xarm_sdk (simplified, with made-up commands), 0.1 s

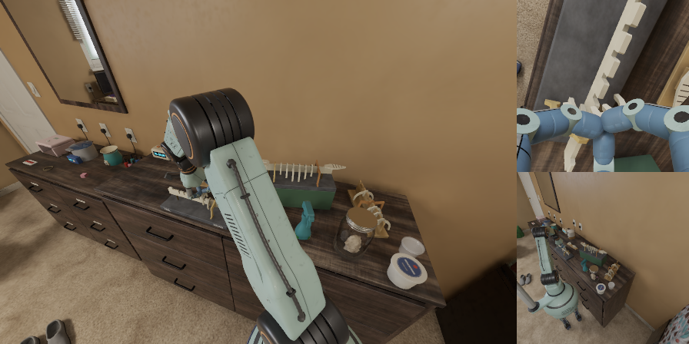R 474 -295 1050, 4 -25 -97, -3 -97 25, 2, tips 0 -8 131, 10 1 133, -8 6 132. Base. Head -64 36. Camera 8 131 1580, 36 -73 -59, -90 -44 0
arm.set_servo_cartesian([473.6, -294.9, 1050.4, 165.4, -2.8, -1.1])
arm.set_gripper_position(15)
arm.move_thumb(0.0, -7.9, 130.7)
arm.move_index(9.9, 1.4, 132.7)
arm.move_middle(-8.1, 5.6, 132.5)
base.move(0.0, 0.0, 0.0)
head.move(-63.9, 36.0)

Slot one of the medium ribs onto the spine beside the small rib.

arm.set_servo_cartesian([473.4, -294.5, 1050.8, 163.9, -5.8, -6.0])
arm.set_gripper_position(0)
arm.move_thumb(0.0, -8.1, 131.1)
arm.move_index(5.4, 2.9, 130.7)
arm.move_middle(-5.6, 3.4, 130.5)
base.move(-0.2, 0.0, 0.0)
